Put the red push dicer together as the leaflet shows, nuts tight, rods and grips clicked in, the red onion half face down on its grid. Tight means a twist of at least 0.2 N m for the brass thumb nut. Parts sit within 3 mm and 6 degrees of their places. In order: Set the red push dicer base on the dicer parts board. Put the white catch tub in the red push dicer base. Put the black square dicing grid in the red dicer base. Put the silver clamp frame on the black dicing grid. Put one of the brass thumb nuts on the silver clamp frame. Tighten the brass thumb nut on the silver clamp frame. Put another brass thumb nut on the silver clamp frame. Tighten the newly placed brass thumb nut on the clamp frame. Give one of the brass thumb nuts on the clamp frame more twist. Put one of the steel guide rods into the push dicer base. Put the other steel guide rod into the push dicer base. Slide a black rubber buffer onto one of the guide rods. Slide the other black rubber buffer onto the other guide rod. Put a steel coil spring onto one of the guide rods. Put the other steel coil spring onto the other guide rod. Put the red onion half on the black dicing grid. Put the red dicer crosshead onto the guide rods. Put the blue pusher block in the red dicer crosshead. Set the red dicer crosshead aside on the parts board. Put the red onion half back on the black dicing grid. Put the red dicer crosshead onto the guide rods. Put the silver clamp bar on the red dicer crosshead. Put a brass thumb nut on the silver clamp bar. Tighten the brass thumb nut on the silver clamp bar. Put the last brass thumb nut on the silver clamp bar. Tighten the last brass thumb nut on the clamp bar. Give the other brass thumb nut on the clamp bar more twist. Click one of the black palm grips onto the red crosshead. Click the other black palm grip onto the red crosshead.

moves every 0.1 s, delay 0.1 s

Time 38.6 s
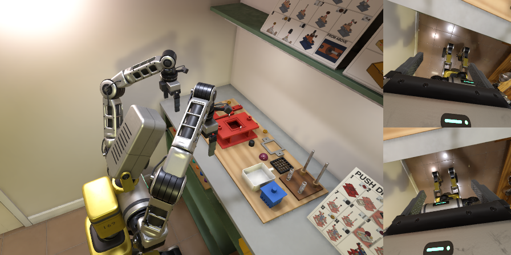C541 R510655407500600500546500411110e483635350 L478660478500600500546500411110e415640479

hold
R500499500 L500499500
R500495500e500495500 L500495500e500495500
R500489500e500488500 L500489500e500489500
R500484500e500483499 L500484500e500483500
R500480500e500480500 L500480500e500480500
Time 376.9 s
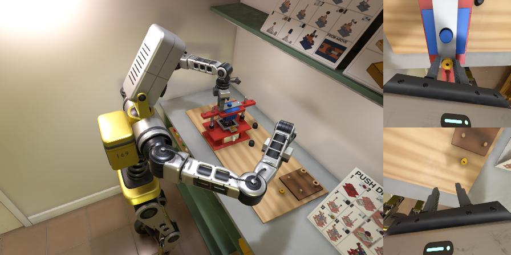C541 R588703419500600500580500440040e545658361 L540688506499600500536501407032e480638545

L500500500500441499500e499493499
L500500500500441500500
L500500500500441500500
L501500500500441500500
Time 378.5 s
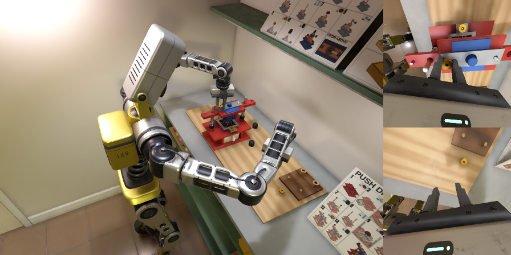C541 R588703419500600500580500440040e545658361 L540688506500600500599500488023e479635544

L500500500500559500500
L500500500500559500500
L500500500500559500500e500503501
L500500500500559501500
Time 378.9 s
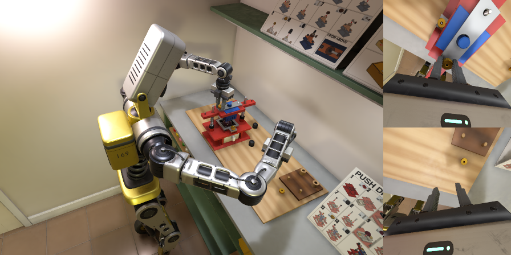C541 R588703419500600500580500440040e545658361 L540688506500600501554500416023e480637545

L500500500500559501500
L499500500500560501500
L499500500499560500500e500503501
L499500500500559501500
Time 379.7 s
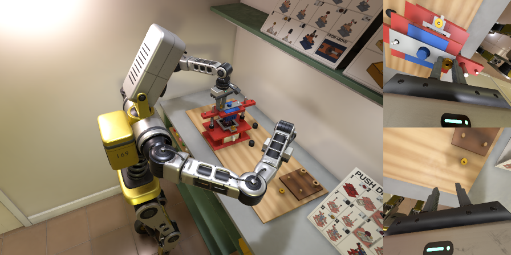C541 R588703419500600500580500440040e545658361 L540688506500600500407500464023e481641545

L500501500500559501500
L500501500500559501500
L500501501500560501500e501504500
L500501501500560500500
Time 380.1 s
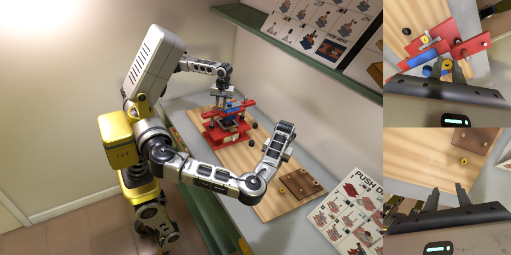C541 R588703419500600500580500440040e545658361 L540688506500600500413500549023e481643545

L500501500500559500500
L500501500500559501500e500501500
L500501500500560501500
L500501500500560500500
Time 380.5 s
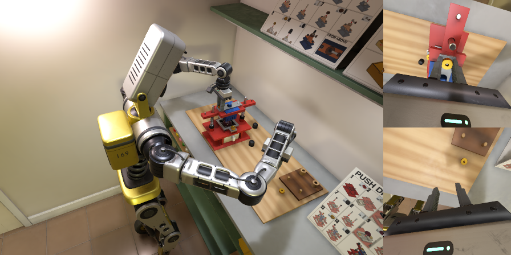C541 R588703419500600500580500440040e545658361 L540688506500600500483500599023e481644545

L500501500500555500500
L500501500500535500500
hold
hold
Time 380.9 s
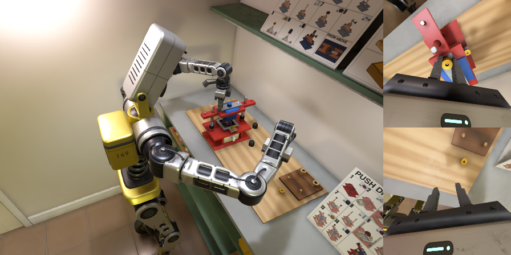C541 R588703419500600500580500440040e545658361 L540688506500600500535500594023e481646545

hold
L500501500500489500515e499495500
L500501500500476500509
L500501500500460500500
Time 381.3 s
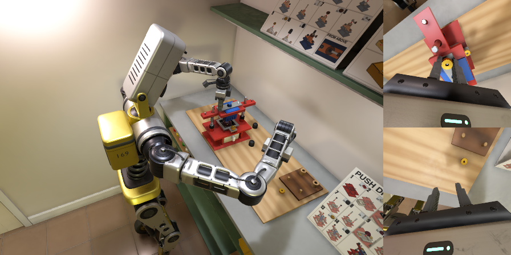C541 R588703419500600500580500440040e545658361 L540688506500600500519500598032e481645545

L500501500500447500500
L501501501500441500500
L501501501500441500500e499495500
L500501500501441500500
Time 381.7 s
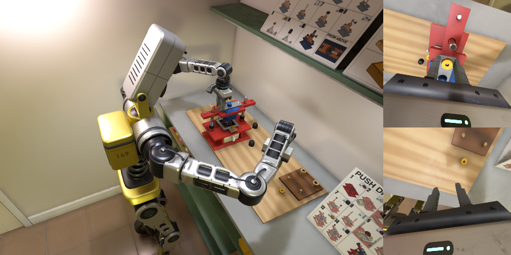C541 R588703419500600500580500440040e545658361 L540688506500600500441500581032e481644545

L500501500501440500500
L500501500500440500500
L500501501500441500500e499495500
L500501501500441500500
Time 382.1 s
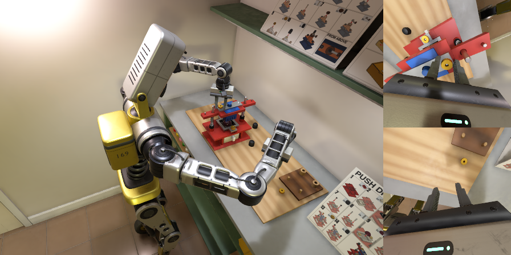C541 R588703419500600500580500440040e545658361 L540688505500600500400500506032e481642545

L501501501500440500500
L501501501500440500500e500496499
L500501501500441500500
L499501500500441500500
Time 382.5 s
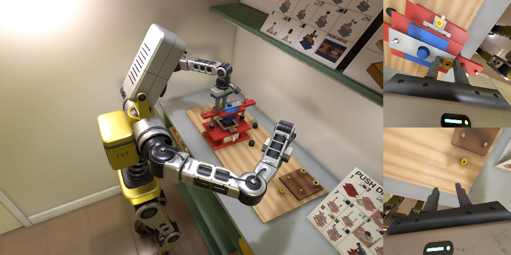C541 R588703419500600500580500440040e545658361 L540688506500600500432500426032e480641545

L500501500500441500500e500495499
L501501500500441500500
L500501500500441500500
L500501500500440500500e499494499
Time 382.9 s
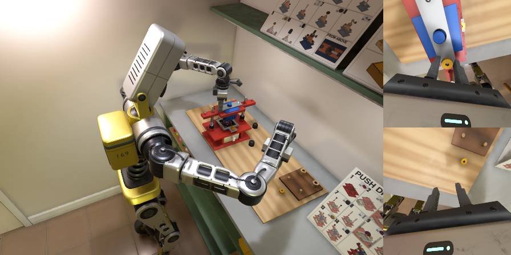C541 R588703419500600500580500440040e545658361 L540688506500600500514500401032e480639545

L501501500500440500500
L501501500500441500500
L501501501500441500500e499494499
L501501501500441500500
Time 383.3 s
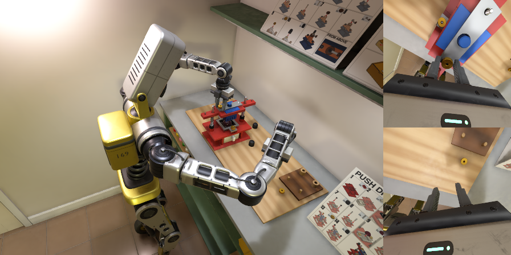C541 R588703419500600500580500440040e545658361 L540688505500600500585500448032e480636545

L500501501500440500500
L500501501500440500500e498493499
L500501501500445500500
L500501501500465500500
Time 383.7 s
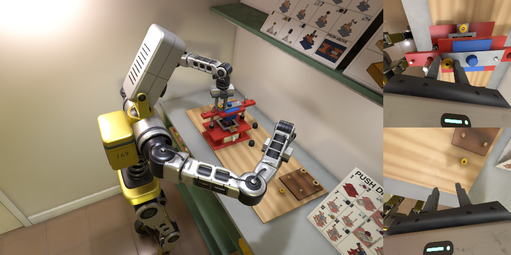C541 R588703419500600500580500440040e545658361 L540688506500600500595500531032e479634544

hold
hold
L500501500
L500501500501502500468
L500501500500511500500
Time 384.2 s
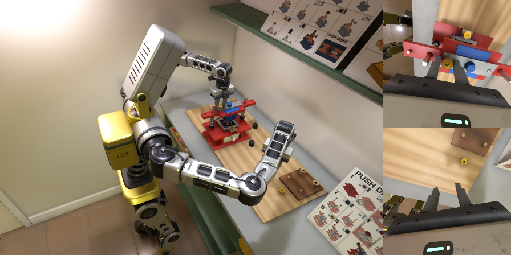C541 R588703419500600500580500440040e545658361 L540688506500600500591500541032e479634544

L500501500500524501500
L500501500500540501500
L500501500500553500500e501504501
L500501500500559500500
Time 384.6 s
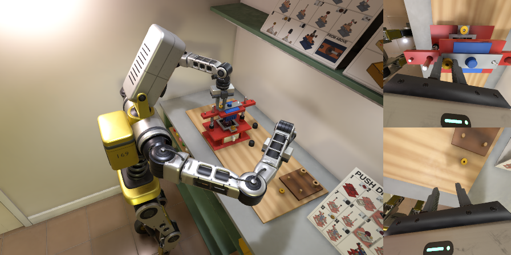C541 R588703419500600500580500440040e545658361 L540688506500600500600500499023e479635545

L500501500500560501500
L500501500500560501500e502505500
L500501500500560501500
L500501500500560501500
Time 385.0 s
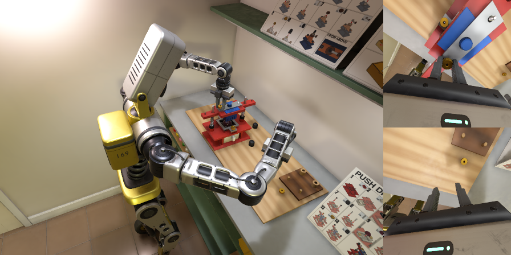C541 R588703419500600500580500440040e545657361 L540688506500600500562500422023e480638545

L500501500500559500500
L500501500500559500500e500505501
L500501500500560501500
L500501500500560501500e502503499
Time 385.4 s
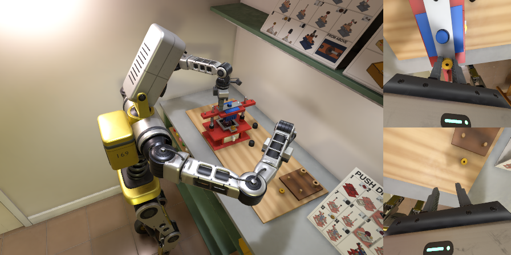C541 R588703419500600500580500440040e545658361 L540688506500600500480500402023e480640545

L500501500500559500500
L500501500500559500500
L500501500500560501500e501504500
L500501500500560501500
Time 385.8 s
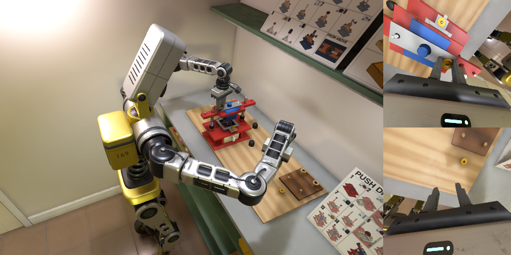C541 R588703419500600500580500440040e545658361 L540688506500600500411500454023e481642545

L500501500500559501500
L500501500500559501500e500502500
L500501500500560501500
L500501500500560501500
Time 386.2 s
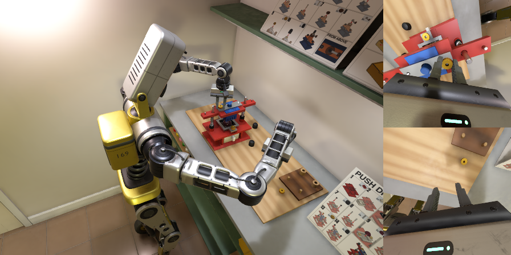C541 R588703419500600500580500440040e545658361 L540688506500600500408500539023e481643545

L500501500500559501500e499502501
L500501500499559500500
L500501500499560500500
L500501500500560501500
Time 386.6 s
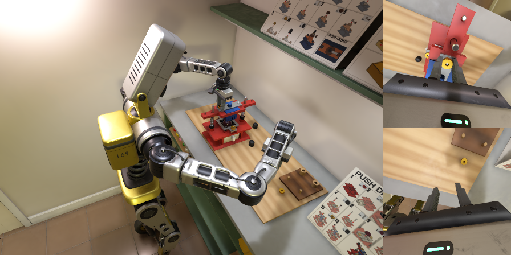C541 R588703419500600500580500440040e545658361 L540688506500600500472500596023e481645546

L500501500500555500500e502502499
L500501500500535500500
hold
hold
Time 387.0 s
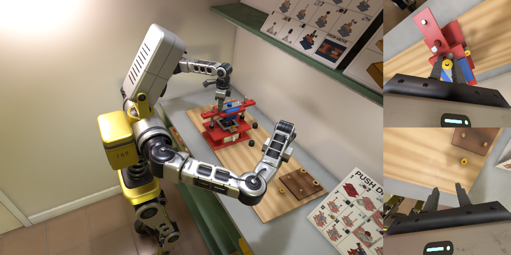C541 R588703419500600500580500440040e545658361 L540688506500600500535500594023e481645545

hold
L500501500500500500514
L500501500500500500509
hold
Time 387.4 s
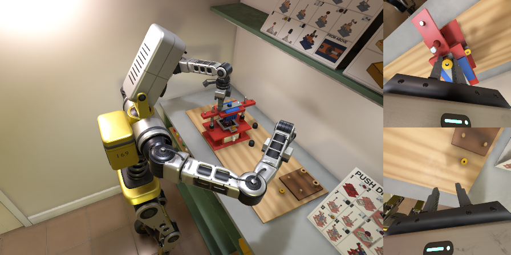C541 R588703419500600500580500440040e545658361 L540688506500600500535500594036e481645545

hold
hold
hold
R506509498500503500500 L500489500
R513518496500508500500 L499478501
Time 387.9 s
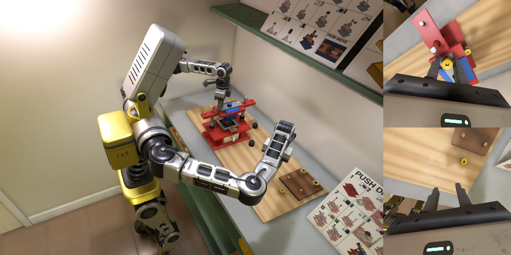C541 R589704418500600500579500439040e545658361 L540686506500600500535500594032e481645545

R519527494500513500500 L497477503
R523532493500518500500 L491484507500498500500
R527537492500522500500 L484493514500488500500
R528539492500524500500 L479502519500476500500
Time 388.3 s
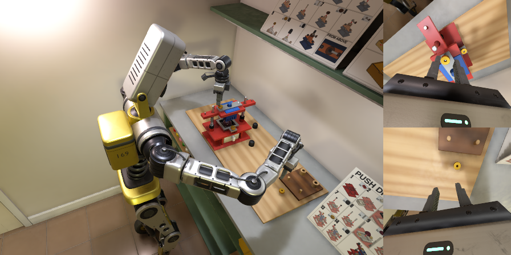C541 R598718415500600500561500421040e546663365 L536679509500600500528500596032e478642548

R525537492500521499500 L478507519500470501500e476501517
R520532493500516499500 L480507517500467501500
R515524495500509499500 L482505515500466500500
R509518498500504500500 L482505515500466500500
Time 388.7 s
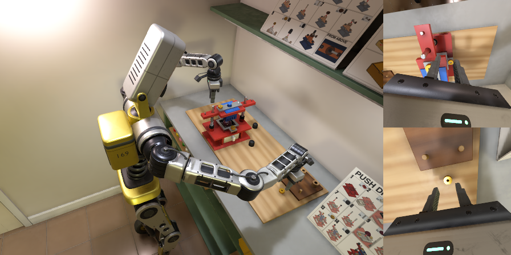C541 R607732412500600500540500408040e547669373 L527682516500600500481500598032e468643554

R504510500 L483505515500466500500
L483505515500466500500
L483505515500466500500e480499508
L483505515500466501500
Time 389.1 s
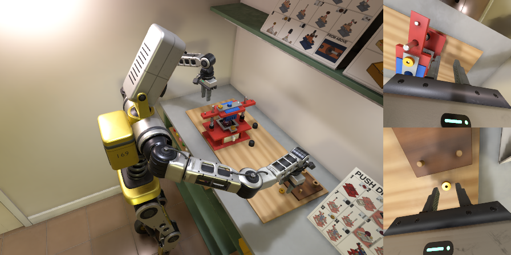C541 R608734412500600500539500408040e547670375 L520684523500600500435500576032e459644559

L483505515500466501500
L482506515500466500500
L480506517501467500500
L479506518500469500500
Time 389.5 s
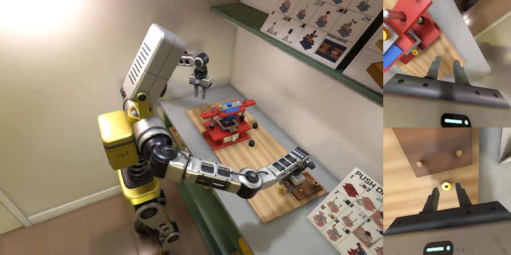C541 R608734412500600500539500408040e547670375 L512686530500600500406500535032e449646562

L480505517500477500500
L484504514500487500500
L491503508
L497501502500499501500
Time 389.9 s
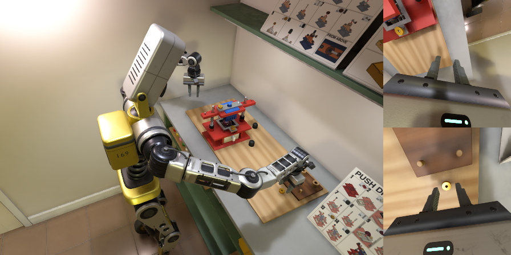C541 R608734412500600500539500408040e547670375 L505688536500600500401500512032e440647564

hold
hold
R498501500
R496502501
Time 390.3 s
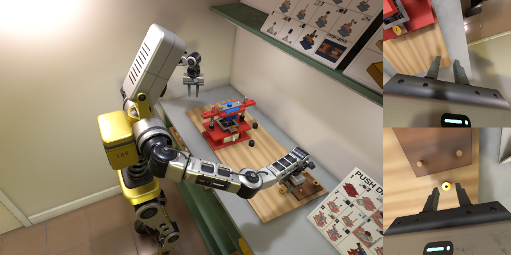C541 R608734412500600500539500408040e547670374 L505688536499600500401499512032e440647564

R497506501
R499509500
R500511500
R500512500
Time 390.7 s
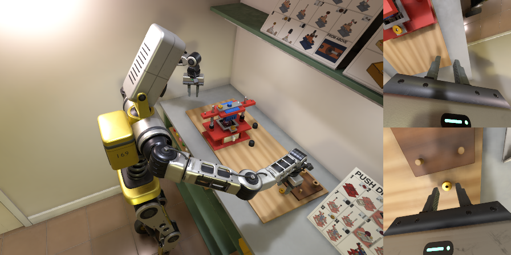C541 R607738412500600500539500408040e547672374 L505688536499600500401499512032e440647564

R500512500
R500511500
R500508500
R500505500
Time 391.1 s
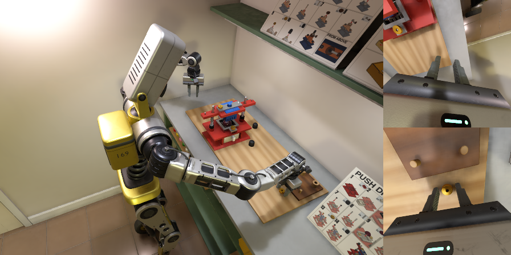C541 R607742413500600500539500408040e547674376 L505688536499600500401499512032e440647564

hold
hold
hold
R500500500500500499460
hold
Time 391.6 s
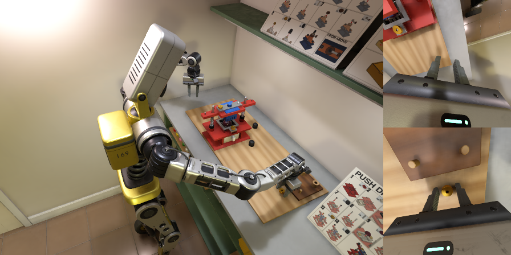C541 R607743413500600500539500408029e546674375 L505688536499600500401499512032e440647564

hold
hold
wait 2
R497488498
R493475495e500486481
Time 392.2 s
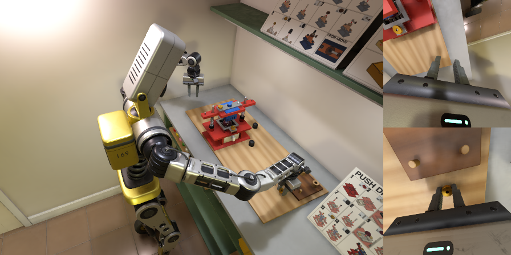C541 R606741412501600500539500408023e546673374 L505688536499600500401499512032e440647564

R486465491500497500500 L500500500
R478460487500493501500
R473455484500490501500
R471452482500488501500
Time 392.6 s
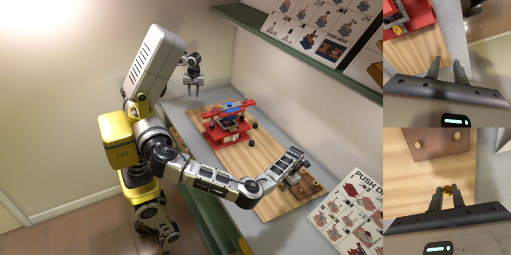C541 R598724407501600500547499412023e544666359 L505688536499600500401499512032e440647564

R469451481500487501500
R469450482500486501500
R470450482500486501500e485481473
R470450482500486501500e485481476
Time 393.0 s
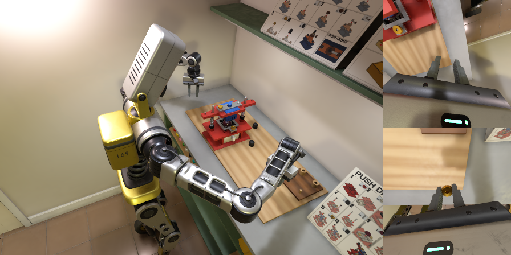C541 R585703399501600500564500423023e537658345 L505688536499600500401499512032e440647563

R470450482500486501500e486484479
R471451482500487501500e486486483
R474456484499490501500
R477462486499492501500
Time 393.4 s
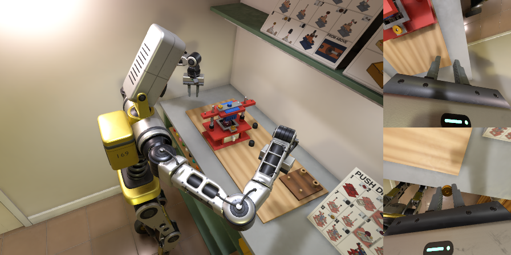C541 R573683392501600500576500435023e531652338 L505688536499600500401499512032e440648563

R482471490500495500500
R487480493500497500500
R494489496
hold
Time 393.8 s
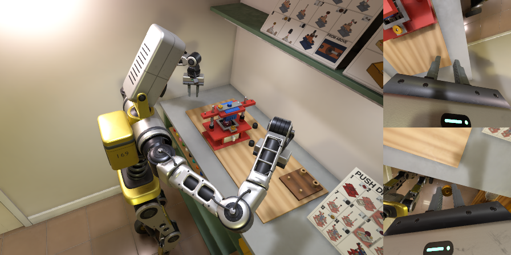C541 R567673388501600500580499440023e529650335 L505688536499600500401499512032e440648563

hold
hold
hold
B500500505
B500500513
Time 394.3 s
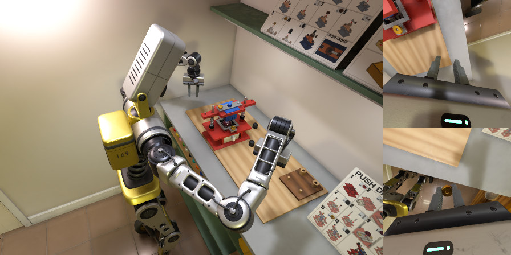C541 R567673388501600500580499440023e529650336 L505688536499600500401499512032e440648563

B500500523
B500500532
R500500501 L499500501 B500500541
B500500549
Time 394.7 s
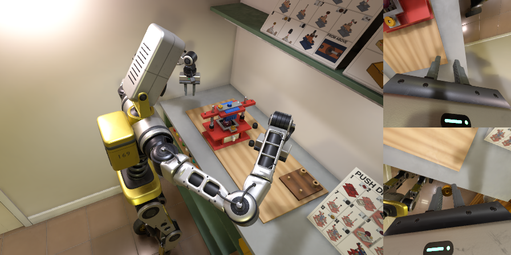C541 R570673398501600500584499446023e538650344 L497688540499600500400499504032e428648563

B500500556
R500499501 B500500562
B500500568
L499500500 B500500573
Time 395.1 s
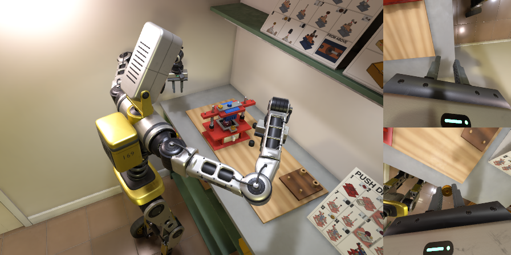C541 R575673421501600500592500462023e553650364 L477688548499600500401499487032e404648558

B500500577
B500500579
B500500581
B500500582
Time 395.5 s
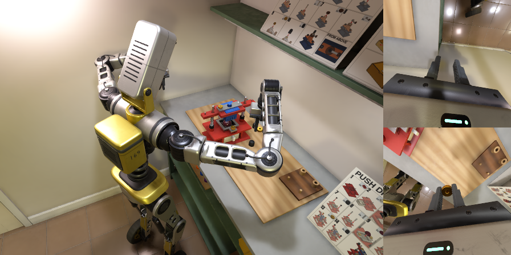C541 R574673453501600500599500484023e567650392 L449688553499600500407499464032e376648545

R499500500 B500500581
B500500578
R500500500 B500500575
B500500572
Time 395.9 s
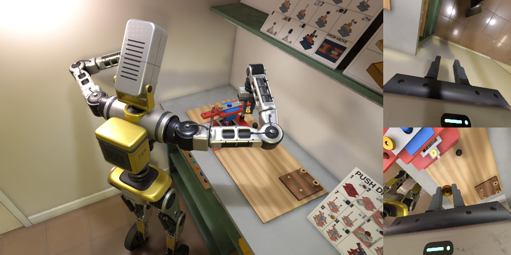C541 R565673484501600500600499508023e573650422 L420688551500600500418499443032e351648526

B500500567
B500500561
B500500554
L501500500 B500500546
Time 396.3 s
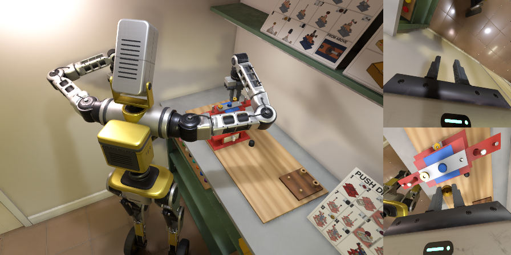C541 R553673507500600500596499528023e573650447 L398688545500600500431499428032e336648507

R501500499 B500500538
B500500529
B500500520
B500500511
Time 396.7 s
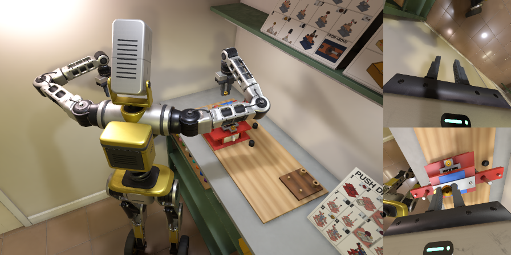C541 R545673518500600501593499538023e571650459 L387688539500600500439499421032e329648497

R501500499 L501500501
hold
hold
hold
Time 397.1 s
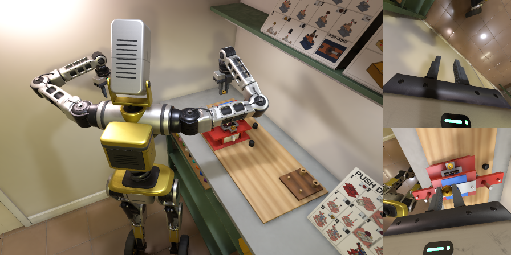C541 R544673519500600501592499539023e571650459 L386688539500600500440499420032e329648497

hold
R507502499500487500500
R515505499500473500500
R517506498500468500500
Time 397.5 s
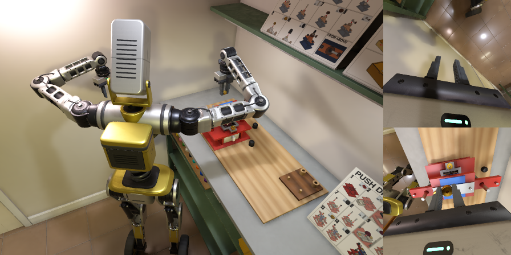C541 R547674519500600501583500556023e571650458 L385688539500600499440499420032e329648497

R515505498500467500500
R513504499500466500500
R513505499500467499500
R512505499500467499500
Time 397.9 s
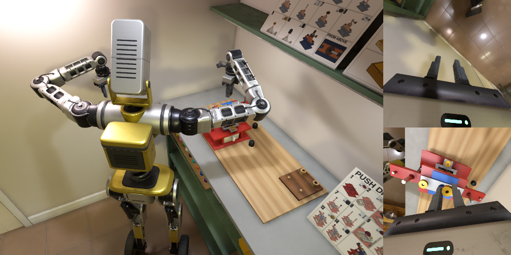C541 R553677518500600500546500589023e572652455 L385688539500600499440499420032e329648497

R512504499500466500500
R513504499500466500500
R513505498500467499500
R514506498500467499500
